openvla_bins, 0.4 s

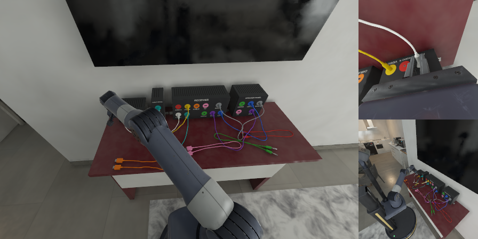R -329 -3 876, -3 39 92, -100 5 -5, 11. Base. Head -6 46. Camera 676, 0 -70 -72

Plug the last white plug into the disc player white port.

128 128 128 129 128 128 72 128 128 128 128 128
